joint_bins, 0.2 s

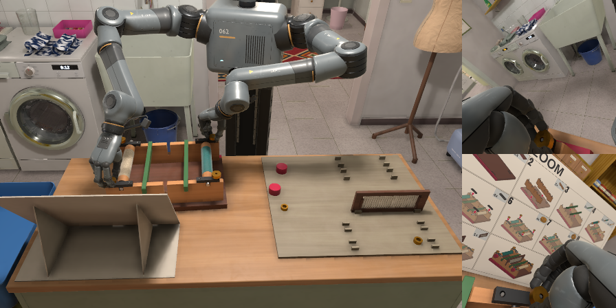R joints 85 69 -105 96 52 -41 79, 695 -276 124, 5 0 -100, 99 -14 5, 18, tips 12 29 123, 25 60 124, 6 66 125, -13 40 60. L joints 81 52 -82 117 117 -49 -50, 406 -45 127, -2 -4 -100, 47 88 -5, 19, tips 16 -29 123, 25 -66 124, 6 -63 124, -14 -43 56. Torso joints 705. Base. Camera 1439 227 839, -79 -16 -60, -20 98 1

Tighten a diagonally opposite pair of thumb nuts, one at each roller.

127 124 131 128 126 113 146 7 128 126 129 128 128 128 128 129 128 128 129 127 128 128 128 128 128 128 128 10 128 128 128 128 128 128 128 128 128 128 128 128 128 128 128 128
